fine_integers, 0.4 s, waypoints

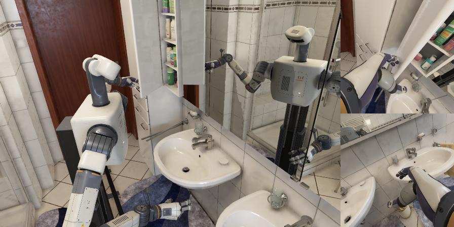R 378 -142 142, 41 78 -46, 91 -39 15, 84, tips 15 -3 124, 23 96 126, 6 97 126, -10 40 66, -21 39 59. L 153 654 476, 87 -7 -50, -8 -100 0, 77, tips 15 -1 125, 24 -93 125, 6 -93 125, -10 -40 66, -21 -39 59. Base. Camera 346 -1011 1066, 1 89 -45, 100 -4 -5
37840,-14232,14228,-19063,-13885,-12811,8362,1482,-251,12422,2328,9551,12557,582,9669,12559,-967,3984,6619,-2104,3908,5933,15329,65448,47572,26768,-1124,15556,7682,1484,-102,12464,2389,-9250,12509,607,-9316,12484,-974,-4002,6569,-2090,-3891,5945,0,0,0

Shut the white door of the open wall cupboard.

37878,-14295,14216,-19058,-13881,-12807,8407,1465,-290,12306,2334,9555,12555,579,9675,12542,-1045,3993,6636,-2102,3979,5840,23774,61914,47597,26905,-778,15494,7735,1549,-75,12462,2316,-9232,12543,610,-9324,12482,-983,-4013,6573,-2059,-3894,5962,-14,10,2
